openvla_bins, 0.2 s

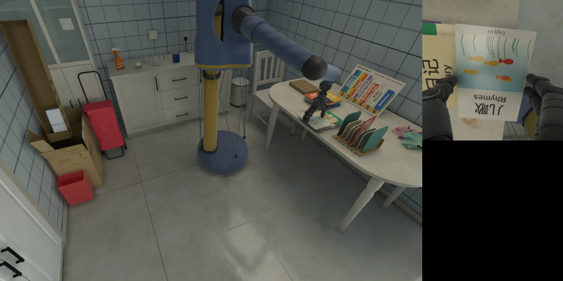R 778 -171 1696, -1 77 64, -91 25 -32, 143, tips 0 -85 177, 15 80 178, -15 80 178. Base. Camera 1754, 1 -77 -64

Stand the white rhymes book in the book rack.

126 129 126 129 107 110 213 128 128 128 128 128 128 128 128 128 128 128 128
